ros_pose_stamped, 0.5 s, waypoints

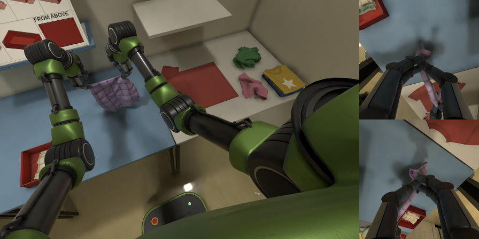R 746 -35 252, -1 0 -100, -83 -56 1, 0, tips 0 -7 145, 12 4 147, -12 3 146. L 746 146 253, 0 0 -100, 89 -45 0, 0, tips 0 7 144, 12 0 145, -12 0 145. Base. Camera 98 -27 842, 46 -21 -87, -41 -91 0
right_pose: {position: {x: 0.7460, y: -0.0351, z: 0.2516}, orientation: {x: 0.883, y: -0.470, z: -0.003, w: 0.001}}
right_gripper: {position: 0.0000}
right_thumb: {thumb_x: 0.0000, thumb_y: -0.0069, thumb_z: 0.1452}
right_index: {index_x: 0.0115, index_y: 0.0038, index_z: 0.1467}
right_middle: {middle_x: -0.0115, middle_y: 0.0028, middle_z: 0.1463}
left_pose: {position: {x: 0.7460, y: 0.1455, z: 0.2529}, orientation: {x: -0.851, y: -0.524, z: 0.002, w: 0.001}}
left_gripper: {position: 0.0000}
left_thumb: {thumb_x: 0.0000, thumb_y: 0.0074, thumb_z: 0.1444}
left_index: {index_x: 0.0115, index_y: 0.0004, index_z: 0.1447}
left_middle: {middle_x: -0.0115, middle_y: 0.0002, middle_z: 0.1454}
base: {forward: 0.0000, left: 0.0000, turn_left: 0.000}

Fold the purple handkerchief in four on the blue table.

right_pose: {position: {x: 0.7031, y: -0.0352, z: 0.2143}, orientation: {x: 0.883, y: -0.470, z: 0.001, w: 0.001}}
right_gripper: {position: 0.0005}
right_thumb: {thumb_x: 0.0000, thumb_y: 0.0201, thumb_z: 0.1286}
right_index: {index_x: 0.0115, index_y: -0.0163, index_z: 0.1354}
right_middle: {middle_x: -0.0115, middle_y: -0.0163, middle_z: 0.1355}
left_pose: {position: {x: 0.7035, y: 0.1463, z: 0.2146}, orientation: {x: -0.851, y: -0.525, z: 0.001, w: -0.001}}
left_thumb: {thumb_x: 0.0000, thumb_y: -0.0168, thumb_z: 0.1305}
left_index: {index_x: 0.0115, index_y: 0.0161, index_z: 0.1356}
left_middle: {middle_x: -0.0115, middle_y: 0.0174, middle_z: 0.1357}
base: {forward: -0.0002, left: 0.0000, turn_left: 0.000}
